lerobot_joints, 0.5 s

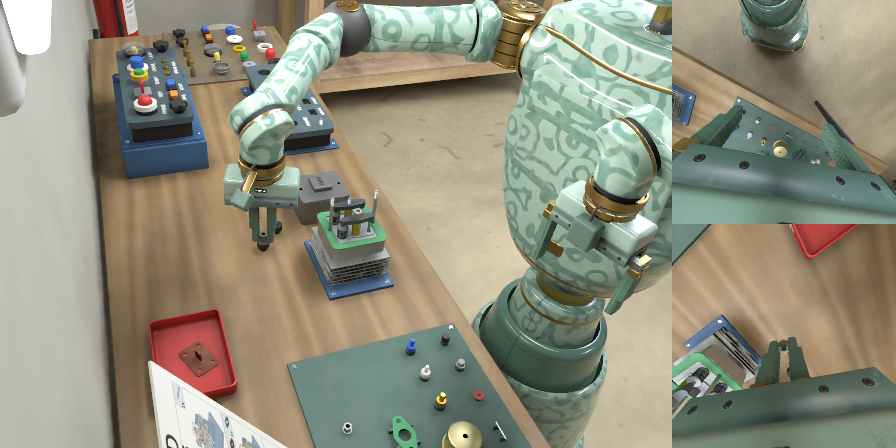R joints 101 34 -101 70 -115 99 -48, 594 -254 103, 0 -1 -100, 79 -61 0, 13. L joints 131 39 -110 132 136 -88 112, 340 138 198, 0 -1 -100, 0 100 -1, 110. Torso joints 321. Base. Camera 958 368 740, -49 -59 -65, -80 59 6
{"right_j1.pos": 100.9, "right_j2.pos": 33.9, "right_j3.pos": -101.4, "right_j4.pos": 69.5, "right_j5.pos": -114.8, "right_j6.pos": 98.9, "right_j7.pos": -48.0, "right_grip.pos": 12, "left_j1.pos": 130.6, "left_j2.pos": 39.0, "left_j3.pos": -110.4, "left_j4.pos": 132.2, "left_j5.pos": 136.0, "left_j6.pos": -88.4, "left_j7.pos": 111.8, "left_grip.pos": 100, "t1.pos": 320.6, "forward.pos": 0.0, "left.pos": 0.0, "turn_left.pos": 0.0}

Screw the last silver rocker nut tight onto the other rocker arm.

{"right_j1.pos": 114.1, "right_j2.pos": 38.6, "right_j3.pos": -104.6, "right_j4.pos": 83.2, "right_j5.pos": -110.7, "right_j6.pos": 106.7, "right_j7.pos": -105.5, "right_grip.pos": 0, "left_j1.pos": 130.8, "left_j2.pos": 39.1, "left_j3.pos": -110.4, "left_j4.pos": 132.3, "left_j5.pos": 136.2, "left_j6.pos": -88.5, "left_j7.pos": 111.9, "left_grip.pos": 100, "t1.pos": 320.0, "forward.pos": 0.1, "left.pos": 0.0, "turn_left.pos": 0.0}
